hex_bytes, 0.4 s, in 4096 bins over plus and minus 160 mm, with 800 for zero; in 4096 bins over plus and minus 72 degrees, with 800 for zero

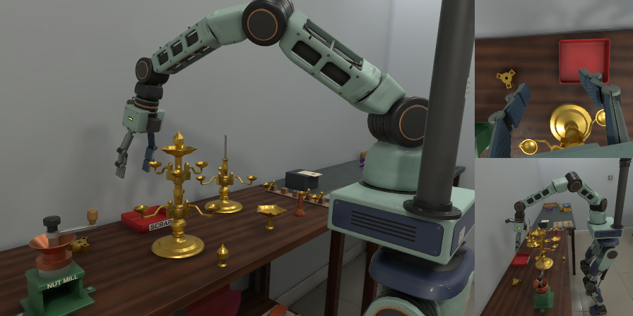R -289 212 953, -23 96 14, 52 0 86, 85. Base. Camera 413, 1 18 98, 100 -3 0

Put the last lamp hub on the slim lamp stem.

84442CADB808876805631800800800
